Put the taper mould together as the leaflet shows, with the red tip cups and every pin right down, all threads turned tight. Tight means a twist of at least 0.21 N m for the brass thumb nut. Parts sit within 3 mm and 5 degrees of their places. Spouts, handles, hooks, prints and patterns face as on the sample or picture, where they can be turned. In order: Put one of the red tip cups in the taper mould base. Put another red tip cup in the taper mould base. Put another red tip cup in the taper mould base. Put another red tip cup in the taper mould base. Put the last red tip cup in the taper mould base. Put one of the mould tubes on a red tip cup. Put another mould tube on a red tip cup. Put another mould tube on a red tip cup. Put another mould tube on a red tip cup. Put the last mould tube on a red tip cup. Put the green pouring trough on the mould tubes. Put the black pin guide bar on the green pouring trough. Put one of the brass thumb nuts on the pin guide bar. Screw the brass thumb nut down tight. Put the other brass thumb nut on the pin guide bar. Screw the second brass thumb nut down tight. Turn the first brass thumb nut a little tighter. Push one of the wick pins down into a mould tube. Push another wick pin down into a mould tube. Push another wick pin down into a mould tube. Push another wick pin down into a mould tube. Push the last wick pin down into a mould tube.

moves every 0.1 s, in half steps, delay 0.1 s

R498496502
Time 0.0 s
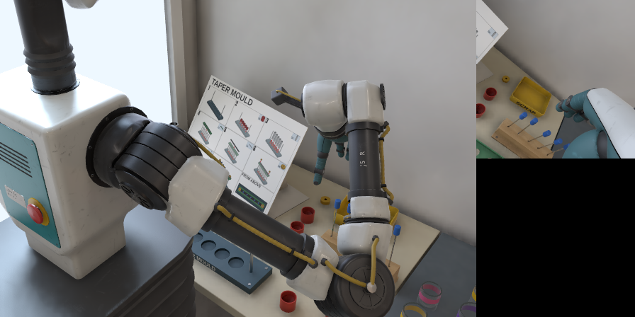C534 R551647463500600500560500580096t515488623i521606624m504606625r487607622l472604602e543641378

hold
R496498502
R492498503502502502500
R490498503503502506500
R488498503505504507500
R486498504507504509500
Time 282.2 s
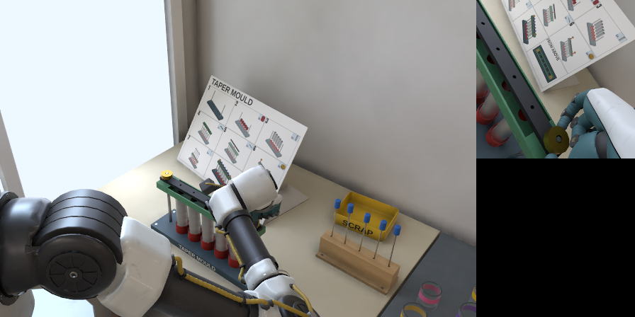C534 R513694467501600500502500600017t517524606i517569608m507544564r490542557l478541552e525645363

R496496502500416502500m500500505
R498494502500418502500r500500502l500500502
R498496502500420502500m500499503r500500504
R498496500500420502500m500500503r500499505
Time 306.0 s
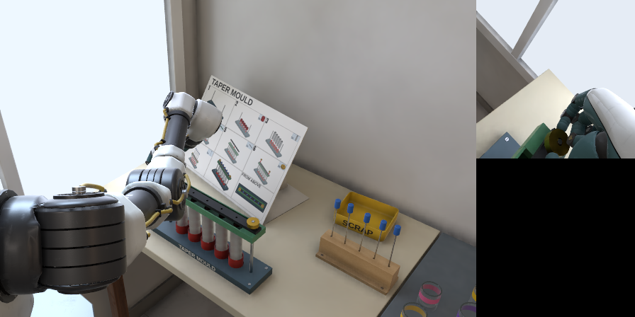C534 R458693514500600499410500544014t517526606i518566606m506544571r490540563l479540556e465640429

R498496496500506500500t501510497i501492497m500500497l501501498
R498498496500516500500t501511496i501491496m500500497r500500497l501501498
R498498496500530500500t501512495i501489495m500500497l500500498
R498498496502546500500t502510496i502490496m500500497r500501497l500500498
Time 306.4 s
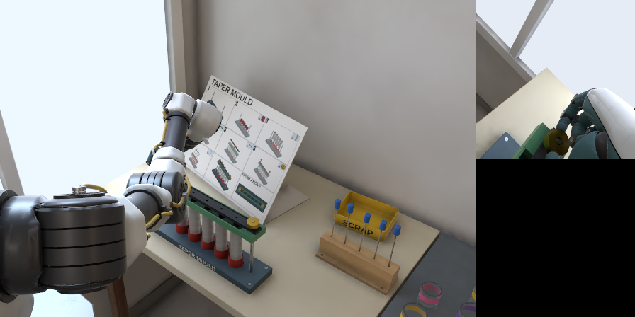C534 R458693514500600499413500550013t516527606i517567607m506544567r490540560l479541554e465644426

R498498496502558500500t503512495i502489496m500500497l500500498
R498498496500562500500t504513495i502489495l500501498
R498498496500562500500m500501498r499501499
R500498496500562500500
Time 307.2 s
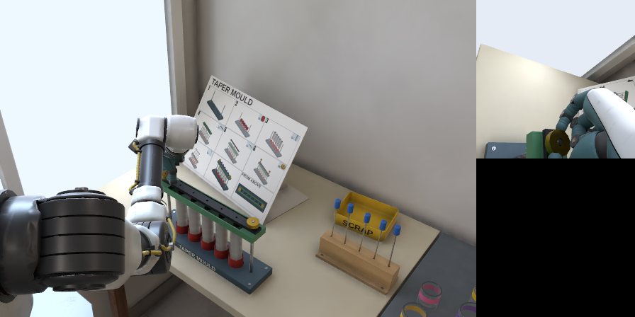C534 R458693514500600500472500596013t514528606i518566607m506545563r490542556l478542551e457661413

R500496496500528500500
R500496498500522500500
R500496496500522500500
R500498496500522500500
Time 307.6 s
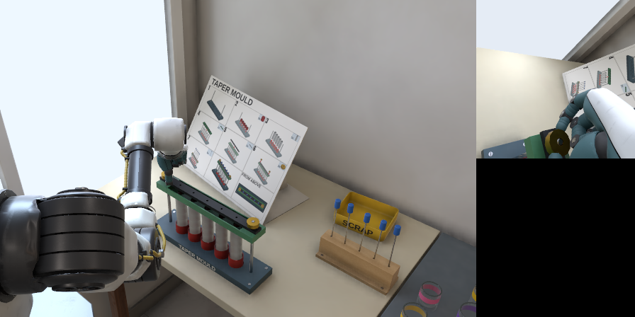C534 R458693514500600500490500600013t513528606i518566607m506545563r490542556l478542551e454662412

R500498496500522498500t507512494r499501499
R500498496500522498500
R500498496500524498500
R500496496500524500500
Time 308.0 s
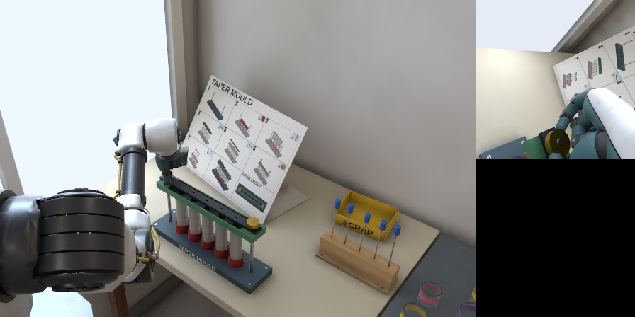C534 R458693514500600500504500600013t514528606i518566607m506545563r490543556l478542551e451662412

R500496496500522500500
R500496496500522500500
R498496498500494500500
Rt508513494i501488495
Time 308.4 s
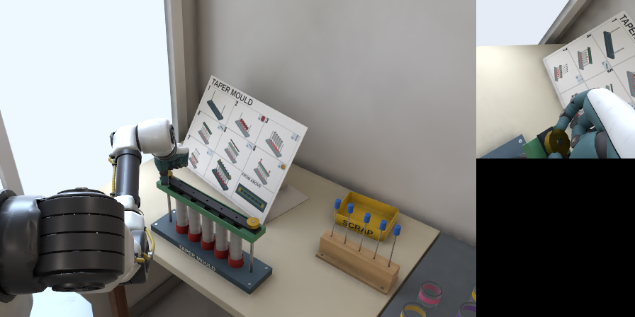C534 R458693514500600500517500599013t514528606i518567607m506545563r490543556l478542551e450662411

hold
hold
hold
Rt503507498i500494498
Rt501500500i500499500
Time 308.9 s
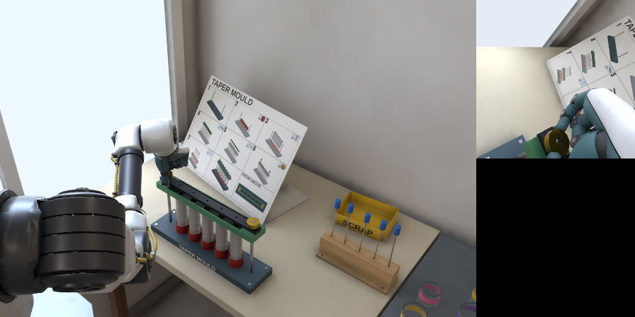C534 R458693514500600500509500600013t515528606i518566607m506545563r490543556l478542551e451662412

Rt500498500i500502500
Rt500495500i500504500
R498496498t500495501i500505500
Rt500496500i500503500m500500501r500500501l500500501
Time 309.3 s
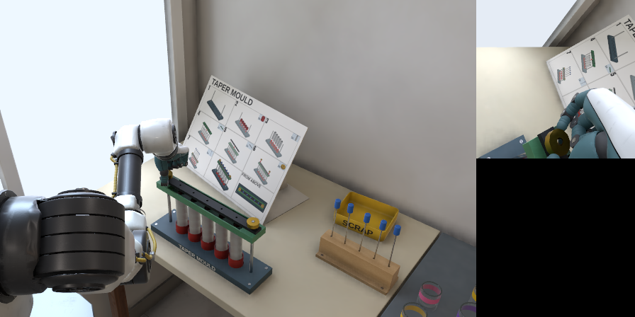C534 R458693514500600500510500600019t515523607i518570607m506545563r490543556l478542551e450662412

Ri499502500m500499505r500499504l500499504
Rt501499499m500498507l500499503
Rt501500500m500499507r500498506l501498505
Rt501500500m500500506r500500504l500500503
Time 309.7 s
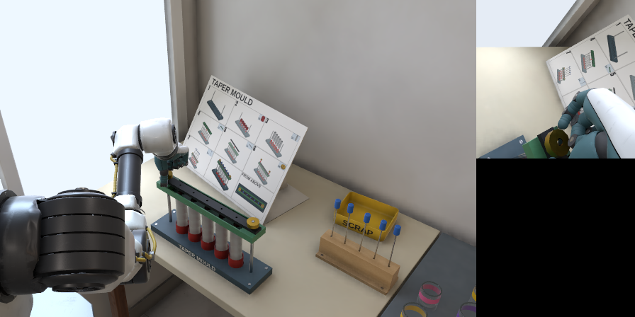C534 R458693514500600500510500600021t516521606i517572607m506543570r490541560l478540555e450662412

Rr500500503l500500503
Rr500500502
Rm500500501r500500502l501500501
R500492496r500500502l501500501
R504476496
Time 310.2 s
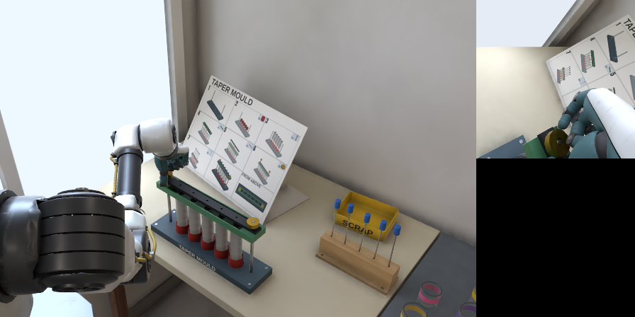C534 R458693514500600500510500600021t516521606i517572607m506543574r490541565l478540558e450662412

R515462490500504500500t501505500i500496501r500499501l500499501
R548462480500510500500
R585474466500518500500t500501500i500499500
R608484456500522500500t501505499i501495498m500500498r500500499l501500499
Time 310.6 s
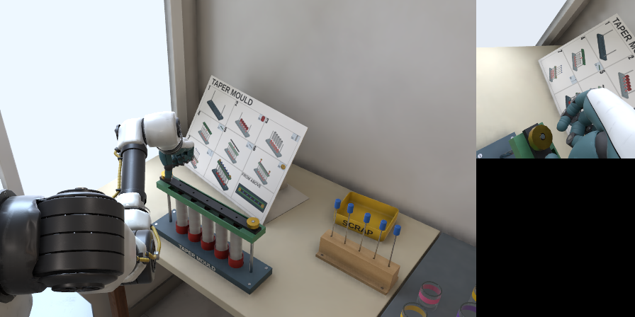C534 R466687510500600500516500599016t517525606i517569608m506543574r490540566l478539559e456663411

R613488453500524500500t500499500i500498499m500501500r500500501l501500500
R615488453500524500500t500503498i501493498m500500499r500500498l501500499
R615490453500524498500t500499500i500499500m500500501r500500501l500500501
R614490455500524498500t500500501i499502501m500500501
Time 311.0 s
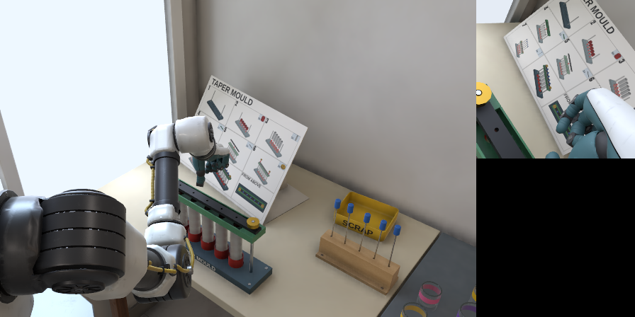C534 R489686502500600501531500595011t517527605i518564606m506543573r490540565l479539559e472666404

R614492455500524498500r500500501
R616494455500524500500i500502501
R613496453500524500500
R613496453500524500500
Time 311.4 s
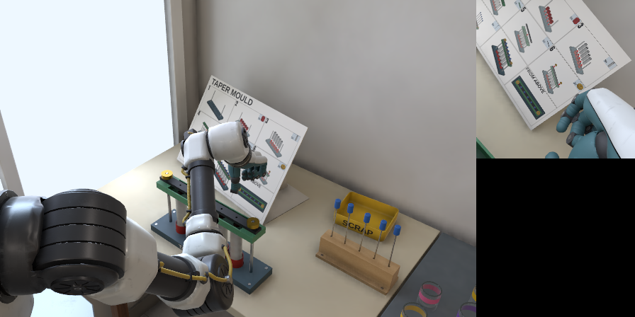C534 R511685493500600500546500589014t517527607i517567608m506544574r490540566l478539560e490664396

R613494453500524500500
R613494453500524500500
R615494453500524500500
R614496455500524500500
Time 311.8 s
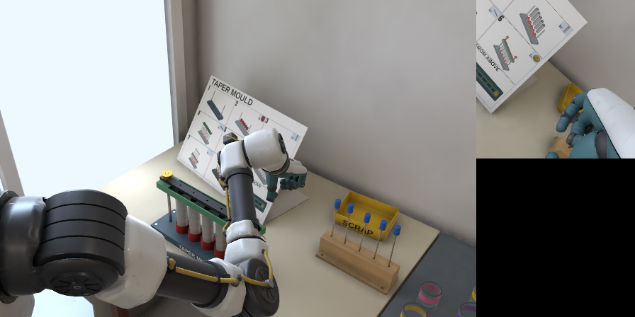C534 R534685485500600500559500580014t517527607i518567608m506544574r490540566l478539560e507657387

R616496455500524498500
R616496455500524498500
R615498453500524498500
R615498453500524500500
